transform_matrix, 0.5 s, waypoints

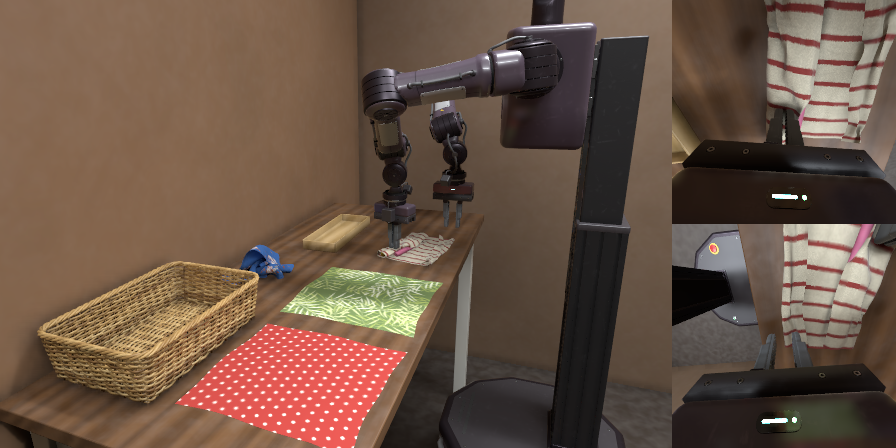R 264 -67 72, 0 0 -100, 100 0 0, 22. L 407 50 28, 0 0 -100, -97 24 0, 4. Base. Camera 28 1334 489, 38 -88 -29, -92 -39 -3
right matrix: 0.002 1.000 -0.001 0.264 1.000 -0.002 0.000 -0.067 0.000 -0.001 -1.000 0.072; gripper: 0.022
left matrix: -0.243 -0.970 0.003 0.407 -0.970 0.243 0.002 0.050 -0.002 -0.002 -1.000 0.028; gripper: 0.004
base: 0.000 0.000 0.000

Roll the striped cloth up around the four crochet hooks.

right matrix: 0.003 1.000 0.001 0.264 1.000 -0.003 -0.001 -0.066 -0.001 0.001 -1.000 0.072
left matrix: -0.242 -0.970 0.001 0.405 -0.970 0.242 0.002 0.051 -0.002 -0.001 -1.000 0.028; gripper: 0.007
